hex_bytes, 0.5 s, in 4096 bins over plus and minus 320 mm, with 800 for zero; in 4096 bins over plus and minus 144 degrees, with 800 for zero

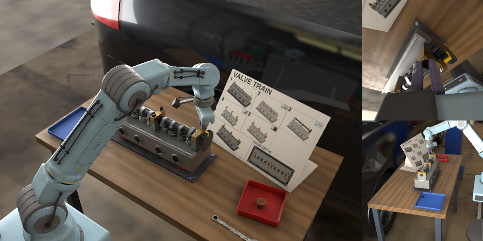R 74 835 987, 1 100 0, 20 0 -98, 12. Base. Camera 1030, 0 64 77, 100 0 0

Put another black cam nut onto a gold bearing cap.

81E80E8027FF7FEB4EFF8800800800
